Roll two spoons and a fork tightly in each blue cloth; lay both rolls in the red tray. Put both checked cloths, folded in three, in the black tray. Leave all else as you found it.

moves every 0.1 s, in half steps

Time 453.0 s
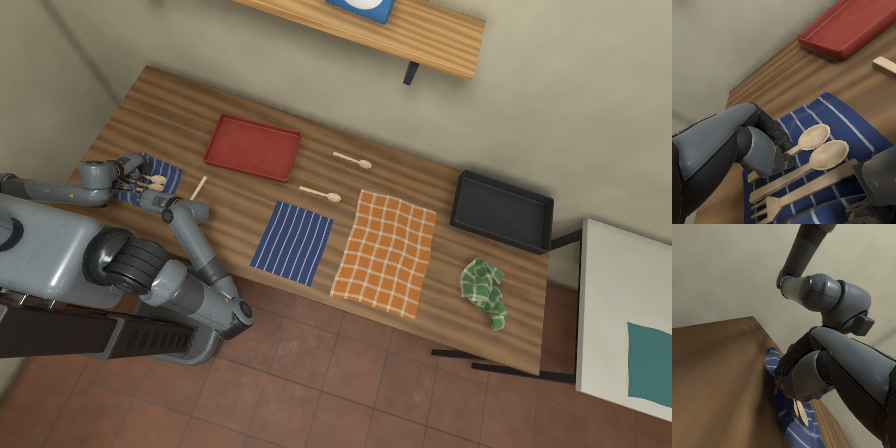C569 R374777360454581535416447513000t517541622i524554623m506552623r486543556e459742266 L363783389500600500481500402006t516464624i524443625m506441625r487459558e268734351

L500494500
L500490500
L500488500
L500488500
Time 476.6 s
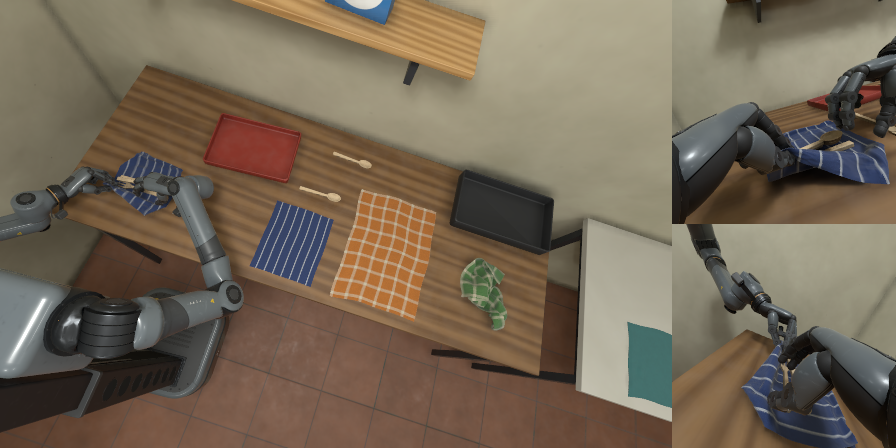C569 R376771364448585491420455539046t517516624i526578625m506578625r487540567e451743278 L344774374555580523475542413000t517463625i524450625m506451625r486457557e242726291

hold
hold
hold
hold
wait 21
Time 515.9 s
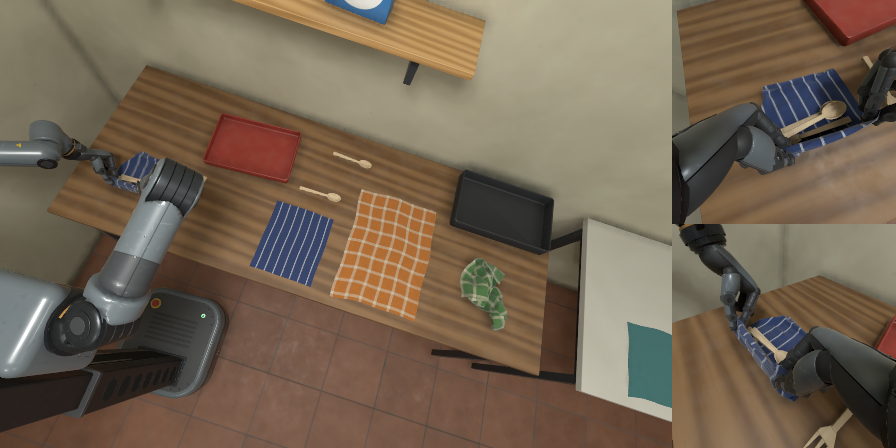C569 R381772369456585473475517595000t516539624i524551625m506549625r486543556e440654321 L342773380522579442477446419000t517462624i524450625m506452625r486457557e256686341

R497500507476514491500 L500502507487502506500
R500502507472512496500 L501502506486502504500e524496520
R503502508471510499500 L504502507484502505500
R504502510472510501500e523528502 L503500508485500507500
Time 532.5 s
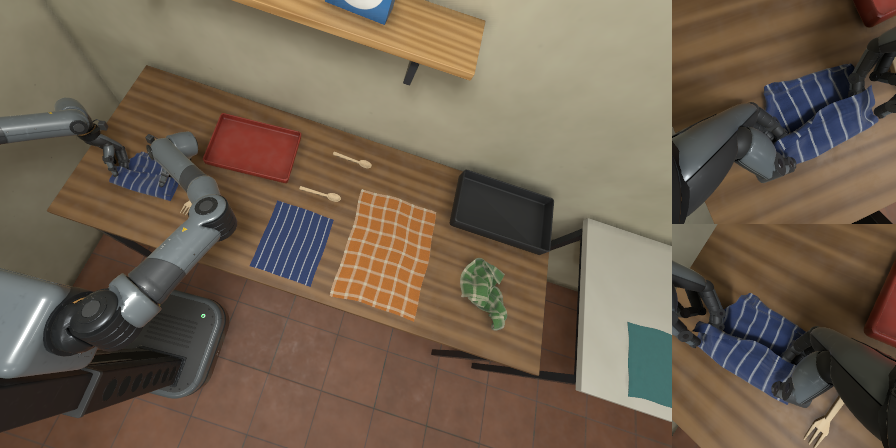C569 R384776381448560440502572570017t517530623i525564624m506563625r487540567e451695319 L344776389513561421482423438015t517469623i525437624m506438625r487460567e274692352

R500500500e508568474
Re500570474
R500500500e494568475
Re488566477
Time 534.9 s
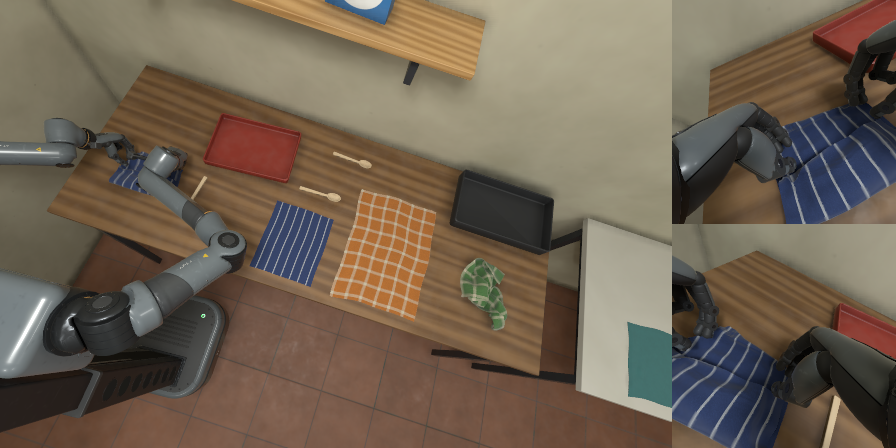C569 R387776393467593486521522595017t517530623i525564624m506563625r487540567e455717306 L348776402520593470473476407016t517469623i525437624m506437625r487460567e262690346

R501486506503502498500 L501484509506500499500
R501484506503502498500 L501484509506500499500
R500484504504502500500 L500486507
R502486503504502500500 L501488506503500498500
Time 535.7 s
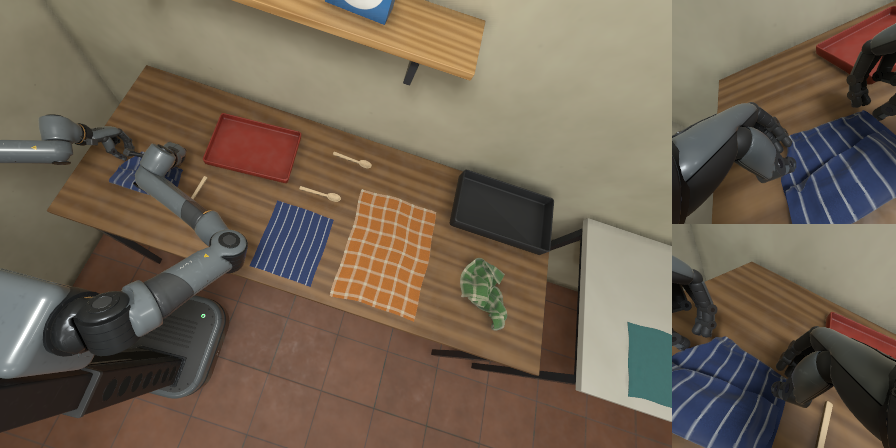C569 R387771395469595491524517596017t517530623i525564624m506563625r487540567e456717306 L349772405522595476473482405016t517469623i525437624m506437625r487460567e261689345

hold
R499502503502500496500t500498500i500502500m500502500 Lt500502500i500499500m500499500
R496504505504500491500t500492500i501507500m500508500 L498500501497500499500t500508500i501493500m500493500
R492508505504500483500t500489501i501511501m500511500 L494498501494498499500t500510500i501490500m500490500
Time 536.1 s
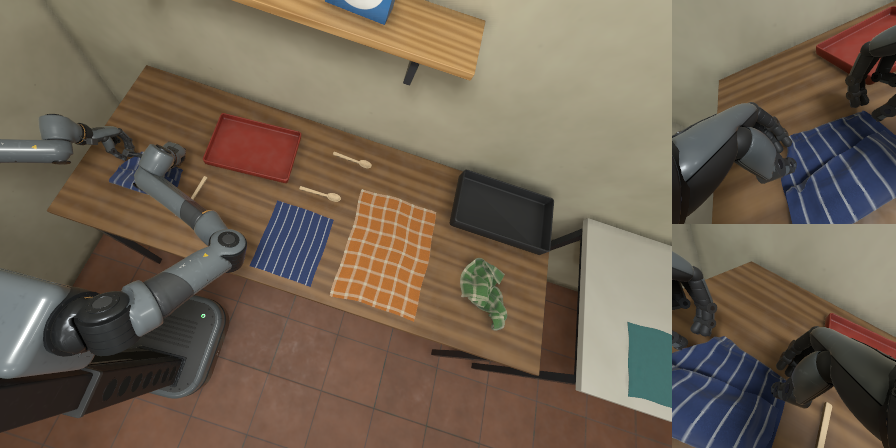C569 R387772395472596493524515596022t517528623i525566624m506566625r487540567e455717306 L349771405522594475473481406020t517471623i525435624m506435625r487460567e261689345

R488510507506500480500t500491500 L492498503493498497500m500492500
R488512507506502480500m500505500e477496524 L492498505492498495500
R488510507506502480500 L492498505492500495500
R490510506505500478500t500499500 L493498504492500498500
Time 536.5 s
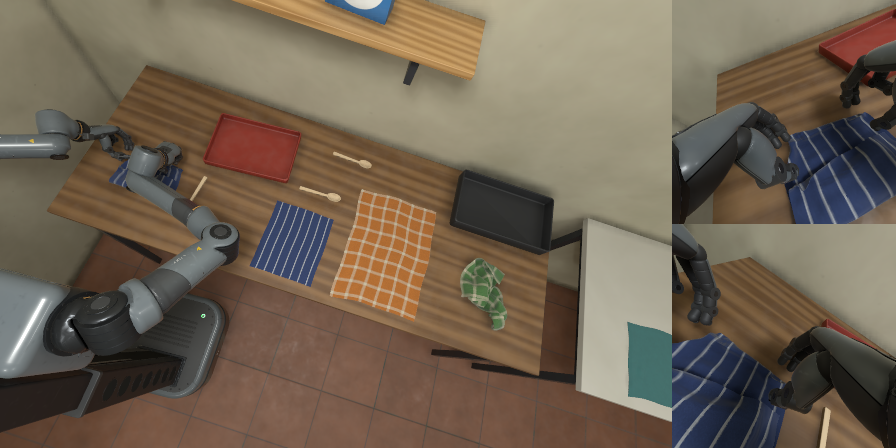C569 R385774397487599497527507596039t517519623i526575625m506575625r487540567e450716311 L347771406525592470474477406036t517479623i526427624m506427625r487460567e261688345

R489512505505500478500 L495498503492500498500
R492516505506500482500 L493498504492498498500
R493520504504500491500 L490498504493498497500
R497520502501500494500 L495498503493500497500
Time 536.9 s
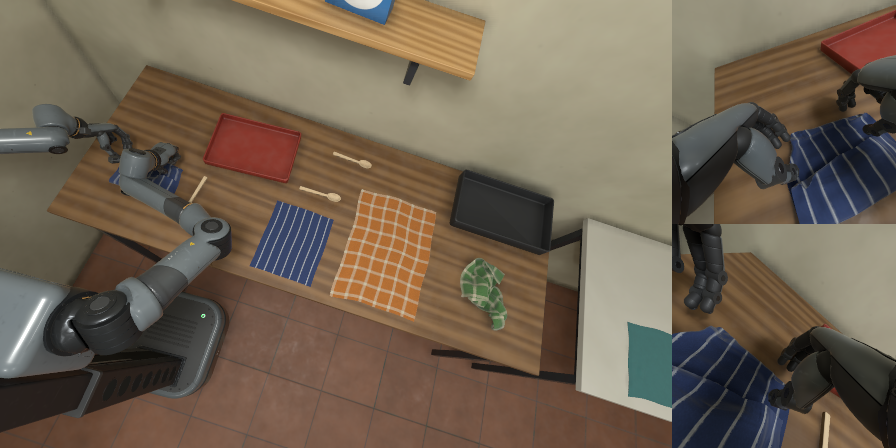C569 R384778399499600500527500596040t517519624i526575625m506575625r487540567e445717314 L345771406527590465474472408036t517479623i526427624m506427625r487460567e261687345

R500518500 L495498503494500499500
R500514500
R500510500 L498498501497500499500
R500506500
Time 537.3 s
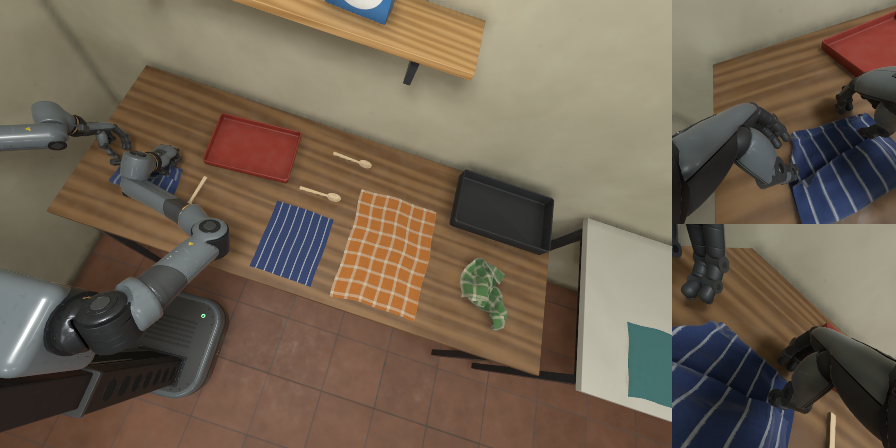C569 R384781399500600500527500596040t517519624i526575625m506575625r487540567e444719314 L345770407528589463474470408036t517479623i526427624m506427625r487460567e262687345

hold
hold
hold
R500504500
R500508500
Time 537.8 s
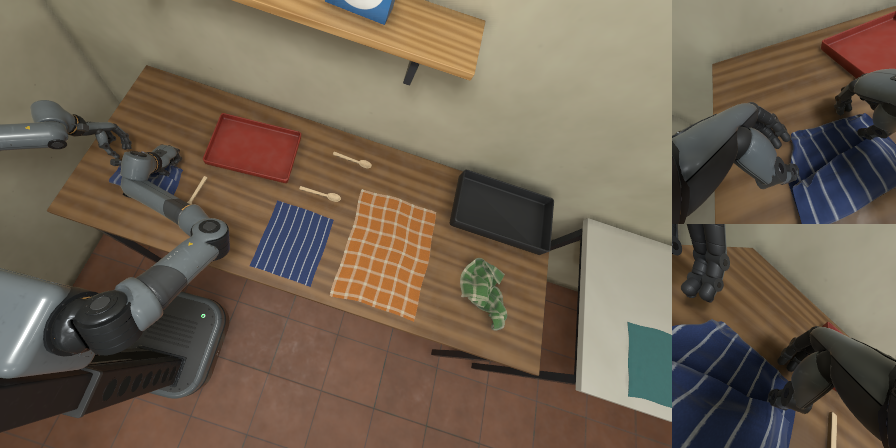C569 R384782399500600500527500596040t517519624i526575625m506575625r487540567e444719314 L345770407528588462474469409036t517479623i526427624m506427625r487460567e262687345

R499510498
R500508500
R500504500
hold
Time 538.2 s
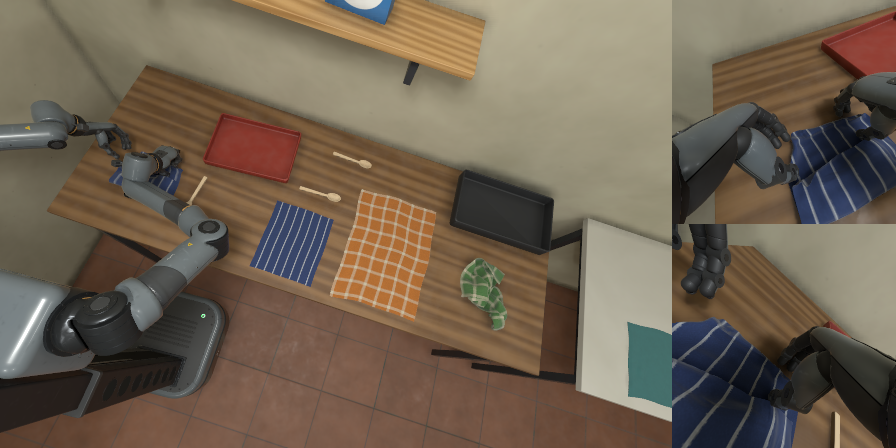C569 R384783399500600500527500596040t517519623i526575625m506575625r487540567e443719314 L345770407528588462474469409036t517479623i526427624m506427625r487460567e262687345

R500506500 L498502501
Ri500500499
hold
hold
R501506497t501503500i500498500m500497500
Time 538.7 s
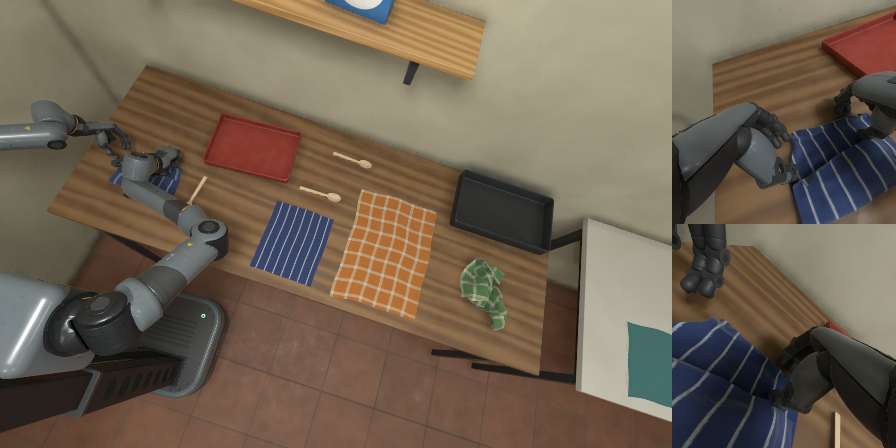C569 R384783399500600500527500596040t516519623i526575624m506575625r487540567e443719314 L344770407528588462474469409036t517479623i526427624m506427625r487460567e262687345

R501504494t501508500i499492500m500491500
R500504493t500511500i499489500m500489500
R499506494t500506499i500499500m500498499r500500499
R499506494t501512497i500497499m500496498r500500497
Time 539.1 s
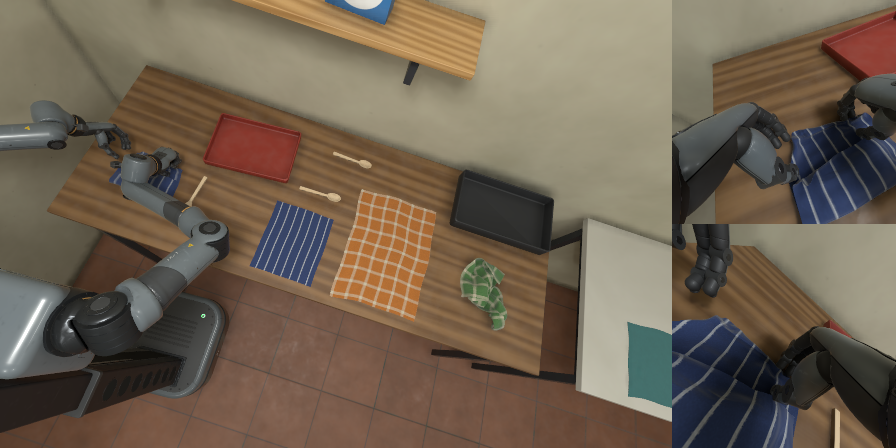C569 R383783397500600500527500596025t516526623i525568624m506567624r487540566e444720313 L344770407528588462474469409036t517479623i526427624m506427625r487460567e262687345

R500506493t502516496i500494499m500494498
R501504494m500493498r500500497
R500502496r500500497
R500502496t500505499i500496499m500496499r500500497
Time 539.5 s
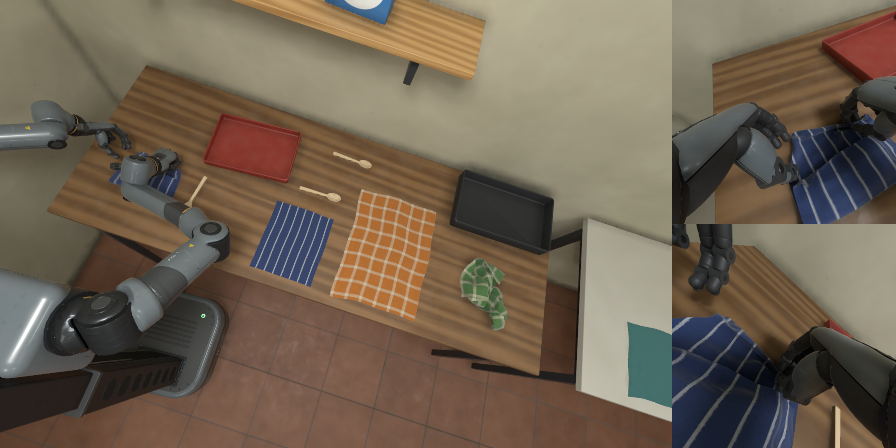C569 R383783397500600500527500596004t518540620i525562623m506561622r487540563e444720313 L344770407528588462474469409036t517479623i526427624m506427625r487460567e262687345

Ri500497499r500500497
Rr500500497
Rt500499501i500499500m500499501
Rt500496502i500501501m500501501r500501498
Rt500499501i500499501m500500501
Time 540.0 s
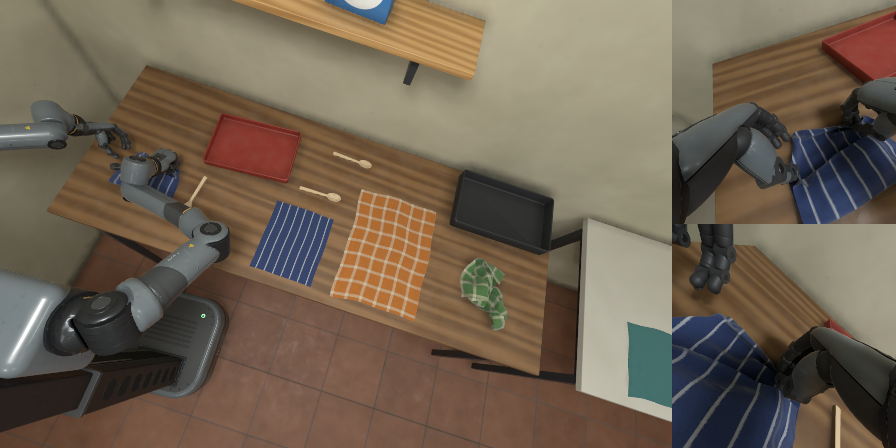C569 R383783396500600500527500596001t518541620i525559623m506558622r487540559e444720313 L344770407528588462474469409036t517479623i526427624m506427625r487460567e262687345

R499502498t500505499i500497500m500497499r500501499
Rt500507498i500496499m500496499r500501499
Ri500496499m500496499r500501499
Rt501505499i500496499r500501499
R501502497m500497499r500501499
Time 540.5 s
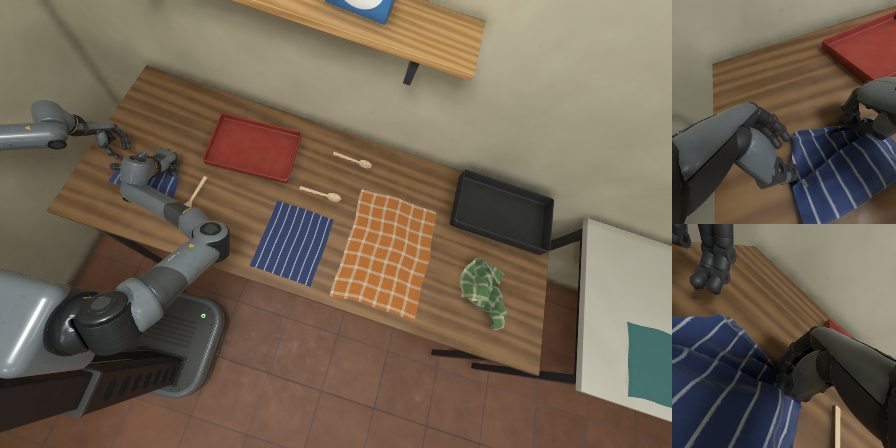C569 R383783396500600500527500596000t518544620i525558623m506555622r487542557e444720313 L344770407528588462474469409036t517479623i526427624m506427625r487460567e262687345

Ri500495499m500497499
Rt501506498m500496499
Ri500494499
R500500500
R500498500t501507497
R500494500i500494498m500496499
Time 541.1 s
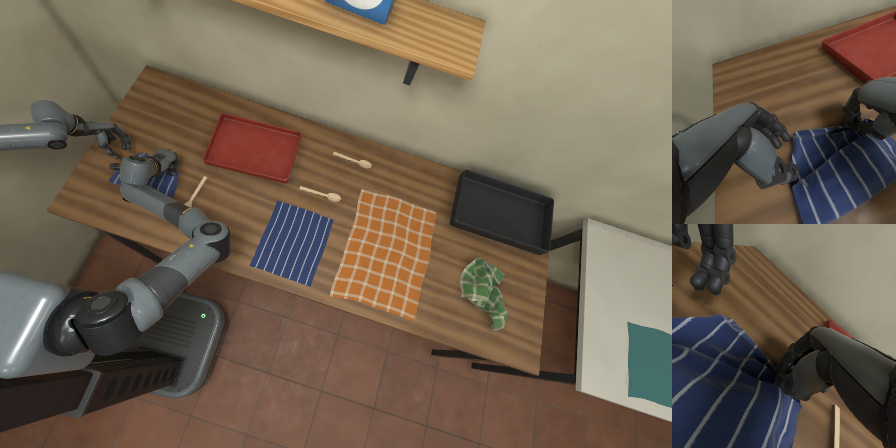C569 R383783396500600500527500596000t518544621i524557624m506554623r486543556e444720313 L344770407528588462474469409036t517479623i526427624m506427625r487460567e262687345

R500490500
R500488500
R500488500t501508497m500496498
R500488500
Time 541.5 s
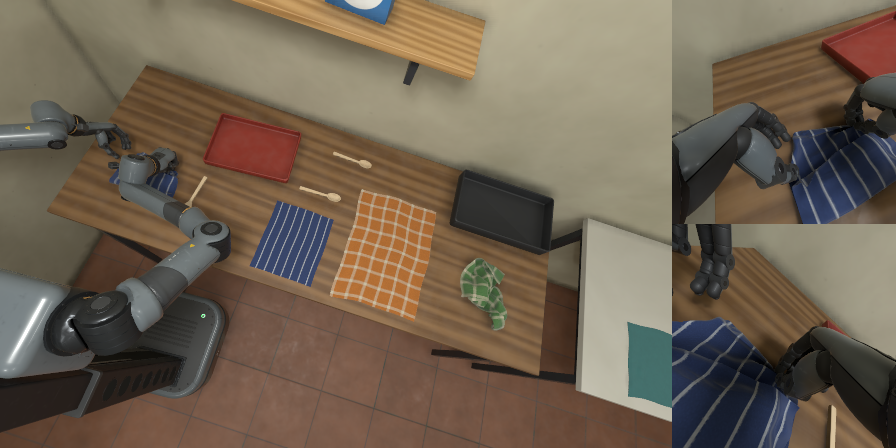C569 R383781396500600500527500596000t518544621i524557624m506553623r486543556e445720313 L344770407528588462474469409036t517479623i526427624m506427625r487460567e262687345

R500490500
hold
hold
hold
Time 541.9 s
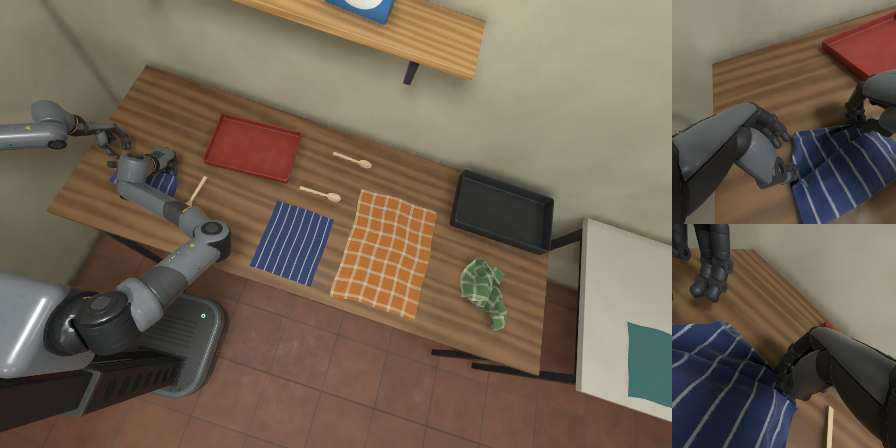C569 R383779396500600500527500596000t518544621i524557624m506553623r486543556e445719313 L344770407528588462474469409036t517479623i526427624m506427625r487460567e262687345

R502498499501502506500e508496497 L505500497498500504500
R502498499503502512500 L511500491497502507500
R504500500503500520500 L517498485496504512500
R506502499503500524500 L520500483493506516500
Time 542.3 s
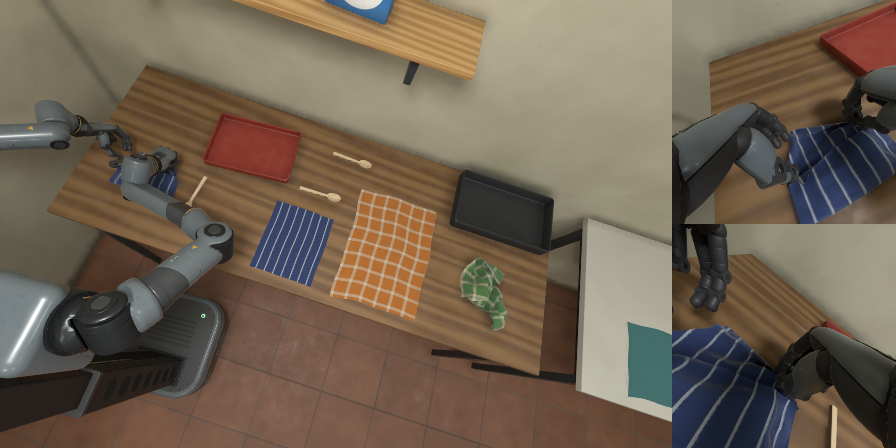C569 R383779396494600501528500596000t518544621i524557624m506553623r486543556e448719311 L345770406525589460474467409036t517479623i526427624m506427625r487460567e264687347

R504502500504502526500 L522500482494506518500e528490518
R506504501504502526500 L522500482494506518500
R504502500504500526500 L523500484493506516500
R504502500502500527500 L521504485495506515500
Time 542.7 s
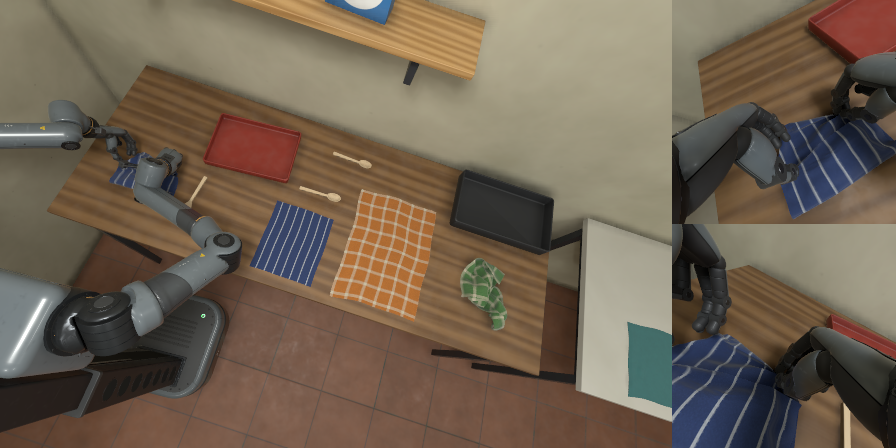C569 R383780396473596504528503596000t518544621i524557624m506553623r486543556e452722305 L350770401510589455475459413036t517479623i526427624m506427625r487460567e270685351

R504502500502502527500 L523506484497506514500
R504504500504502526500 L524504485498506513500
R504504500504500526500e516508476 L525504487499506510500
R504502500504500526500 L525504487499504510500
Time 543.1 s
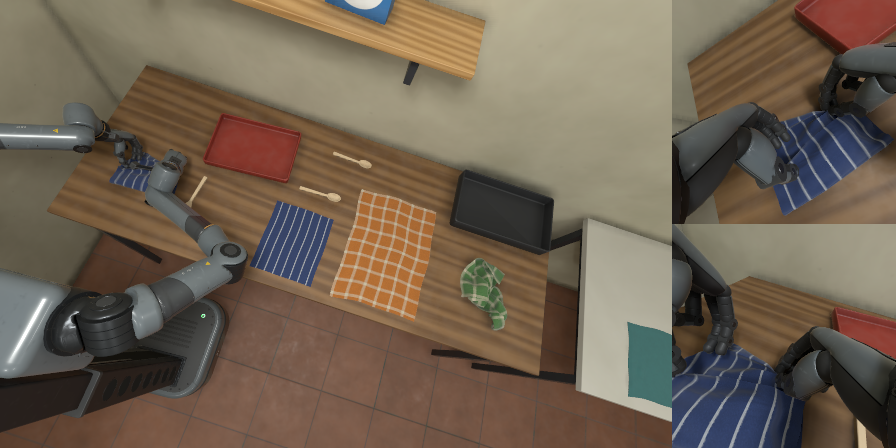C569 R383780396457590507528506596000t518544621i524557624m506553623r486543556e456725299 L354771399501589454475455414036t517479623i526427624m506427625r487460567e276686353

R503502501504502521500 L525506487497504511500
R502504499503502520500 L525506487497506511500
R503502501502500515500i500495498 L522506486498506513500
R502502499501500509500 L520508487498506513500
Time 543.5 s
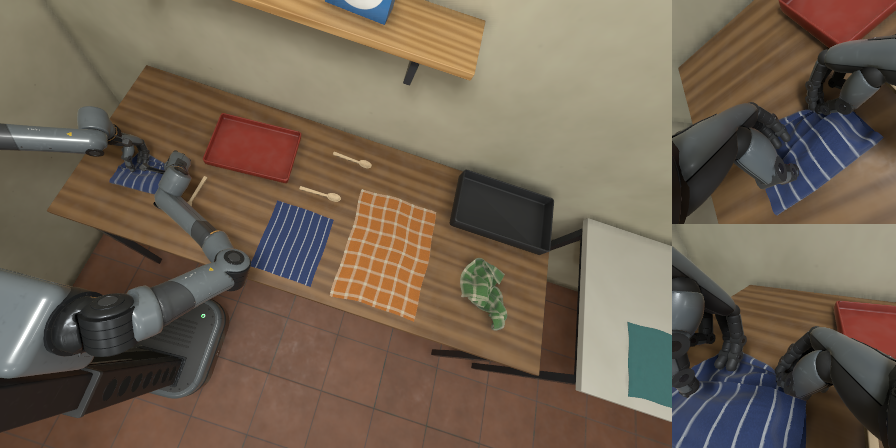C569 R383781396443582509527508596000t518545620i524555624m506553623r486543556e457727295 L360773395491587452476451416036t517479623i526427624m506427625r487460567e283687356

L517514489
L511520491499502503500
L503522493
L500518496
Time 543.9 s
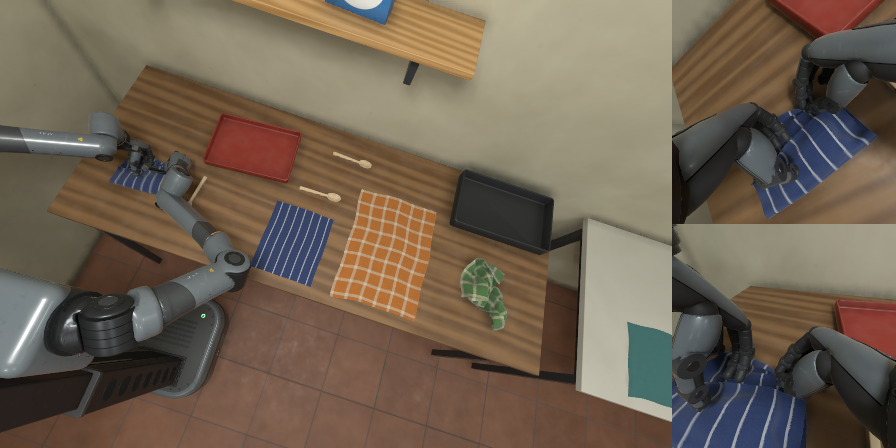C569 R383781396442581509527509596000t518545620i524555623m506553623r486543556e457727295 L362776393486587452476450417036t517479623i526427624m506427625r487460567e287689357

L499514498
L499510498
hold
hold
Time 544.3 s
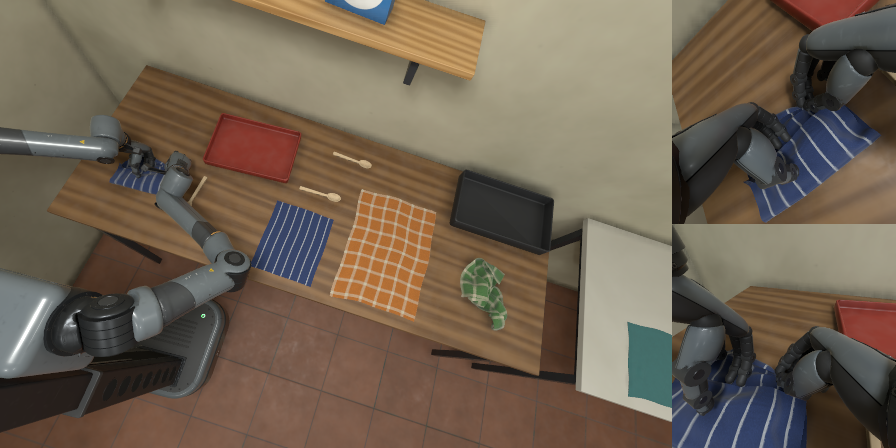C569 R383781396442581509527509596000t518545620i524555623m506553623r486543556e457727295 L362779393486587452476450417036t517479623i526427624m506427625r487460567e287690357

hold
hold
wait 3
L500500496
L499502494e497492499
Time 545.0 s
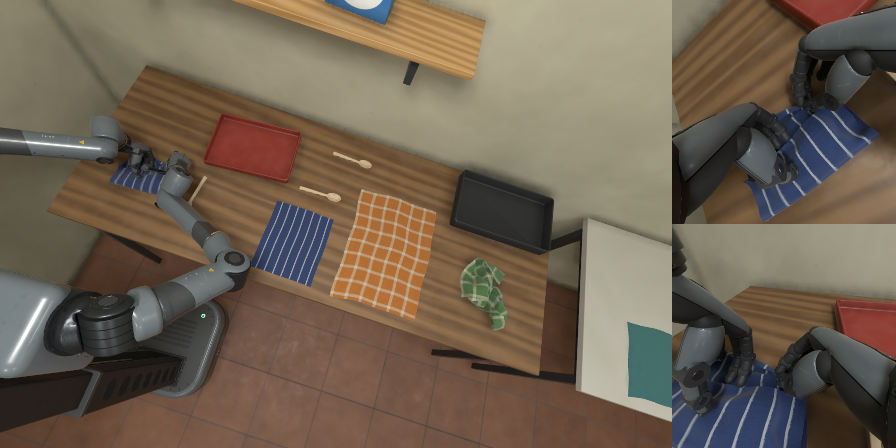C569 R383781396442581509527509596000t518545620i524555623m506553623r486543556e457727295 L362779393486587452476450417036t517479623i526427624m506427625r487460567e287690357

L497502492
L498502489
L497502488
L494502487
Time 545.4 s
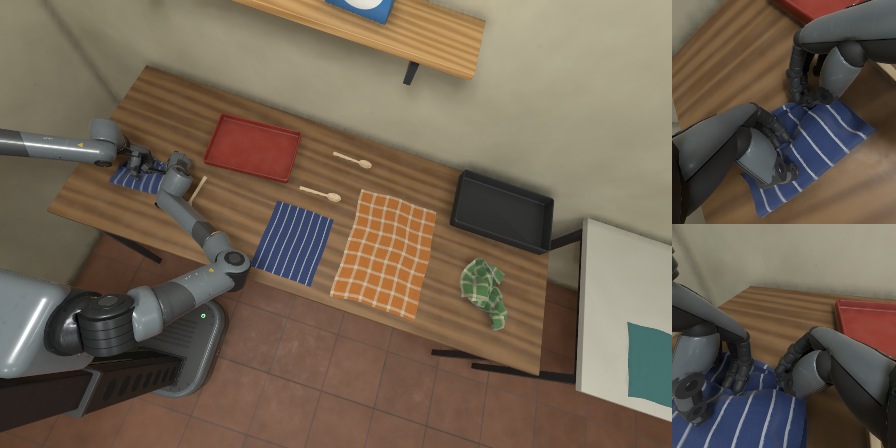C569 R383781396442581509527509596000t518545620i524555623m506553623r486543556e457727295 L362779390487587452476450417036t517479623i526427624m506427625r487460567e286689357

L494500487
L497500488
L497500488
L497500488
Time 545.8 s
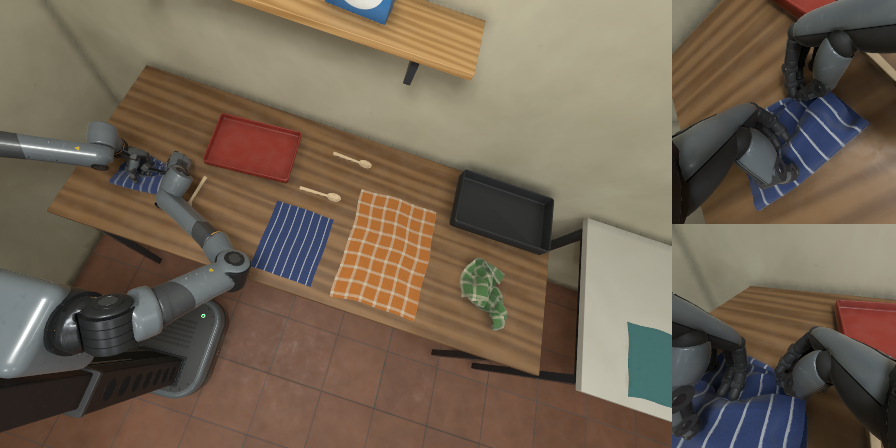C569 R383781396442581509527509596000t518545620i524555623m506553623r486543556e457727295 L361779388486587452476450417036t517479623i526427624m506427625r487460567e284689356

L495500489
L497500488
L497500488
L496498490
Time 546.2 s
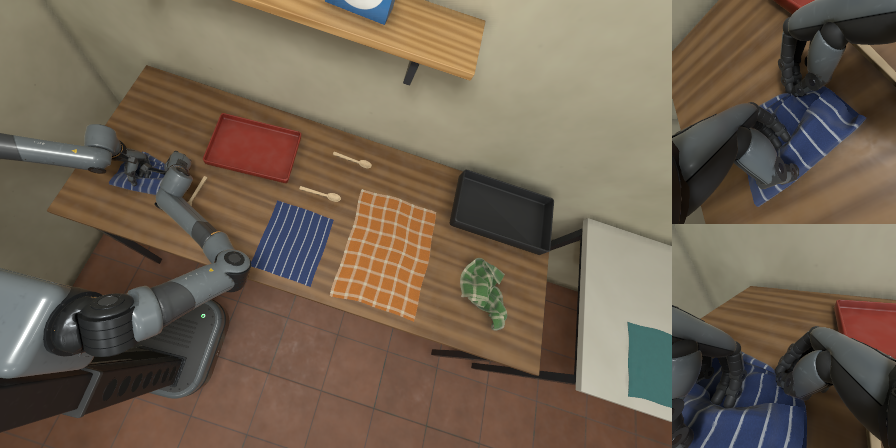C569 R383781396442581509527509596000t518545620i524555623m506553623r486543556e457727295 L360779385486587452476450417036t517479623i526427624m506427625r487460567e283688356

L499498494
L500500496
hold
hold
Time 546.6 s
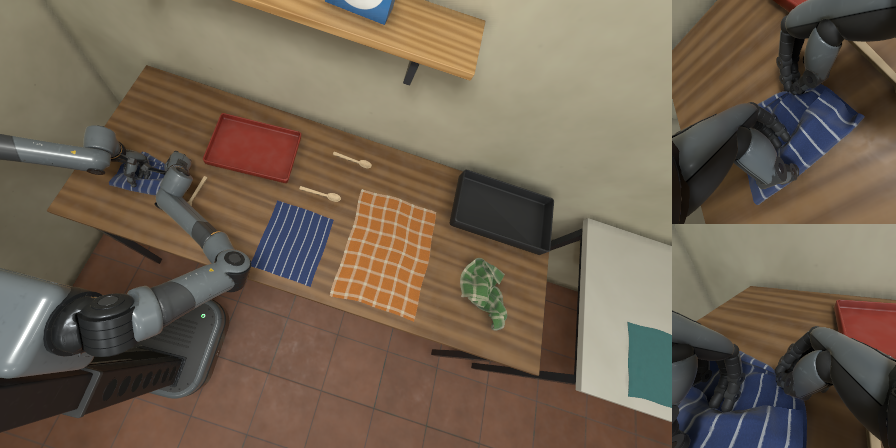C569 R383781396442581509527509596000t518545620i524555623m506553623r486543556e457727295 L360779385486587452476450417036t517479623i526427624m506427625r487460567e282688356

hold
L499498498
L498498497
L497500492
L498500489
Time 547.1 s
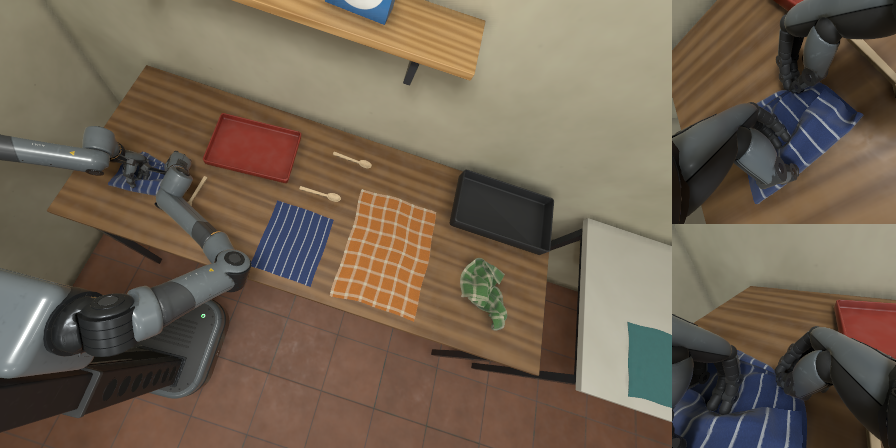C569 R383781396442581509527509596000t518545620i524555623m506553623r486543556e457727295 L359779383486587452476450417036t517479623i526427624m506427625r487460567e281688355

L497500488
L496500490
L496500490
L498500489
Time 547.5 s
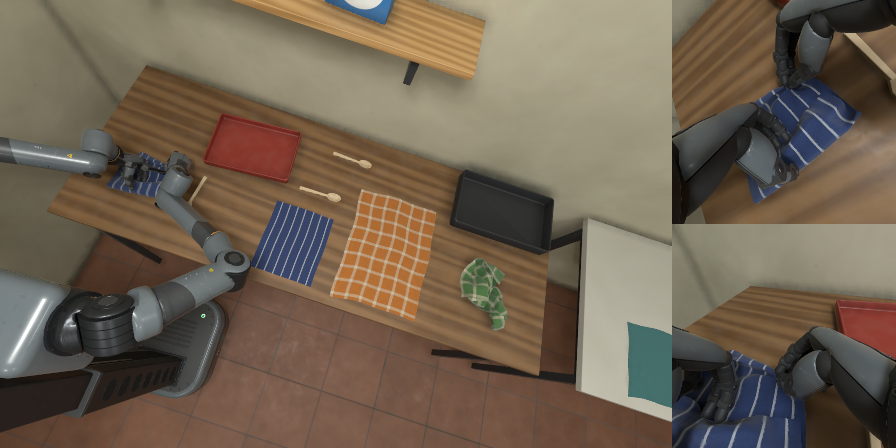C569 R383781396442581509527509596000t518545621i524555623m506553623r486543556e457727295 L359779382486587452476450417036t517479623i526427624m506427625r487460567e280688355

L498500489
L497500492
L497500495
L498500497
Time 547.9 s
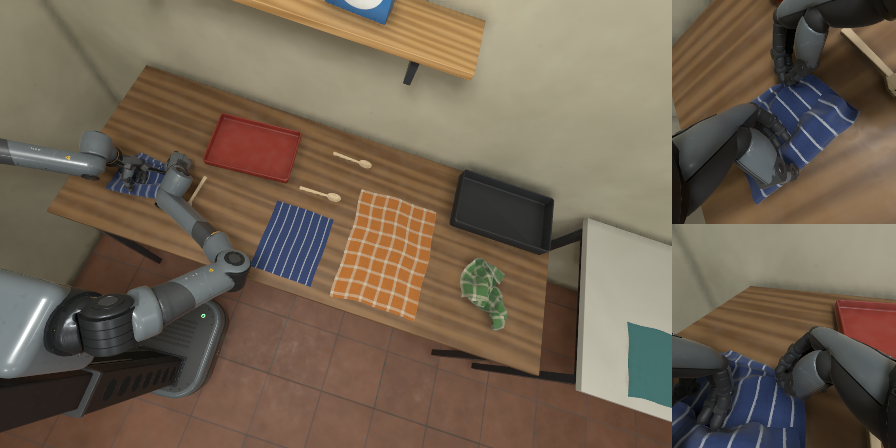C569 R383781396442581509527509596000t518545621i524555623m506553623r486543556e457727295 L358779380486587452476450417036t517479623i526427624m506427625r487460567e279688355

hold
hold
R500498500 L502496503
L503492508
R501496497 L504488514499498498500
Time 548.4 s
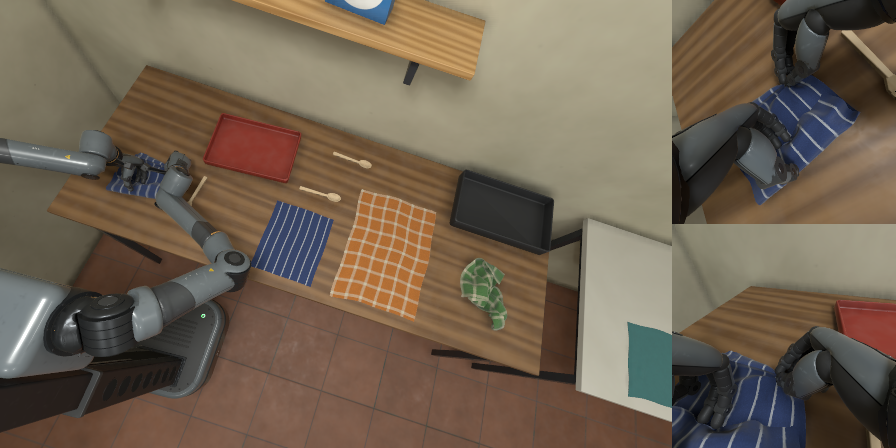C569 R383780396442581509527509596000t518545621i524555623m506553623r486543556e457727295 L359779381486587452476450417036t517479623i526427624m506427625r487460567e279688355

R500496496 L503484517496498498500
R500494496 L502480518494496494500
L499478517493494493500
R499496498 L498478515490494492500
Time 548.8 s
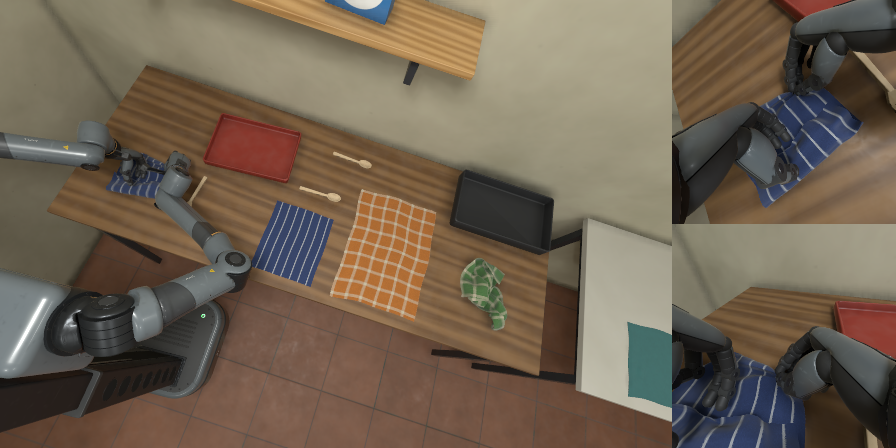C569 R383779396442581509527509596000t518545621i524555623m506553623r486543556e458727295 L359775384491585448477448418036t517479623i526427624m506427625r487460567e279687355

R498496497 L498478515490494492500e497488499
R498494497 L498478515492492491500
R498494497 L498478515493492493500
L497482511491494494500
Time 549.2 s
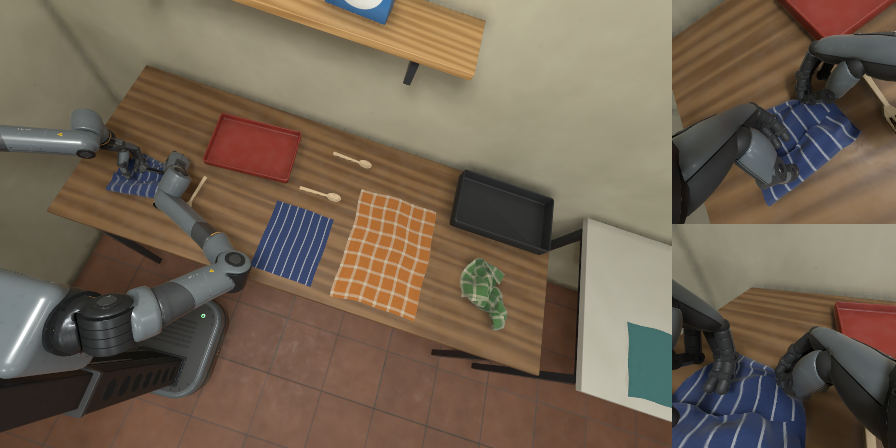C569 R383778395442581509527509596000t518545621i524555623m506553623r486543556e458726294 L359770387499582442478444420036t517479623i526427624m506427625r487460567e278685354

R501496497 L500482512493496493500
L498488508495496496500
R500498500 L499492506496498498500
R500498500
